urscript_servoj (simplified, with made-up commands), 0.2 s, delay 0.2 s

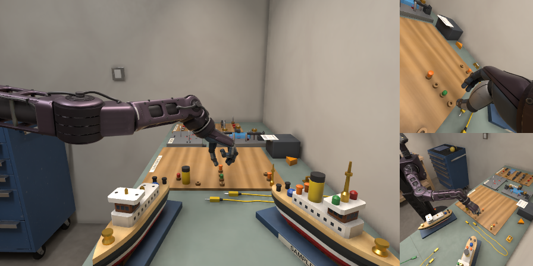R joints 67 68 -66 63 58 -55 41, 548 -558 88, 7 0 -100, 76 -64 5, 24, tips 13 21 105, 19 58 106, 5 58 105, -8 34 55, -18 33 50. Torso joints 654. Base. Camera -24 -907 357, 77 58 -26, 60 -80 -1
servoj([1.1715, 1.1861, -1.1480, 1.0936, 1.0054, -0.9620, 0.7231])
rq_move(179)
set_thumb([0.013, 0.021, 0.105])
set_index([0.019, 0.058, 0.106])
set_middle([0.005, 0.058, 0.105])
set_ring([-0.008, 0.034, 0.055])
set_little([-0.018, 0.033, 0.050])
set_torso([0.654])
set_base([0.000, 0.000, 0.0000])

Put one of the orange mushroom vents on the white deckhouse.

servoj([1.1688, 1.1918, -1.1470, 1.0956, 1.0110, -0.9582, 0.7198])
rq_move(180)
set_little([-0.017, 0.033, 0.049])
set_base([0.062, 0.043, 0.0048])
